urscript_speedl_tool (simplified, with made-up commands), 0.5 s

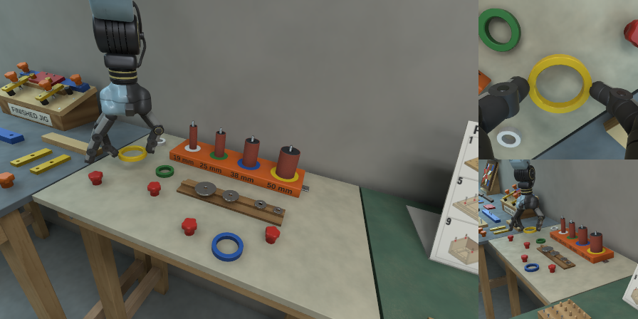R -255 324 581, 1 100 0, -92 1 -39, 67, tips 0 -45 176, 30 100 174, 0 46 178, -30 97 175. Camera 384, 6 49 87, 99 -12 0

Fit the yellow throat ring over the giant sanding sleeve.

speedl(in_tool([0.090, -0.194, -0.104, 0.01, 0.00, -0.10]), a=5)
rq_move(168)
set_thumb([0.000, 0.000, 0.000])
set_index([0.000, -0.005, 0.002])
set_middle([0.000, 0.000, 0.000])
set_ring([0.000, 0.000, 0.000])
